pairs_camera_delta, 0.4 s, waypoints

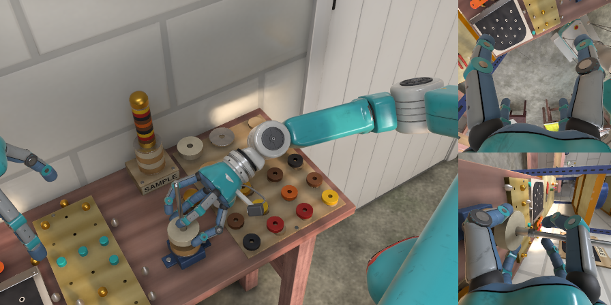R -87 118 871, -74 65 -18, -63 -76 -17, 57, tips 0 -47 123, 23 0 120, 0 23 120, -41 0 123. L -253 68 544, 2 67 74, 61 -60 52, 126, tips 0 73 123, 73 0 123, 0 -73 123, -73 0 123. Camera 819, -2 -67 -74

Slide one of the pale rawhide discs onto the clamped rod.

R: position x=+0 y=+10 z=+12 rotation rx=+0.1 ry=+0.1 rz=+0.0 grip=+1 thumb thumb_x=+0 thumb_y=+0 thumb_z=+0 index index_x=+3 index_y=+0 index_z=+1 middle middle_x=+0 middle_y=+3 middle_z=+1 ring ring_x=-1 ring_y=+0 ring_z=+0 | L: position x=+0 y=+0 z=-1
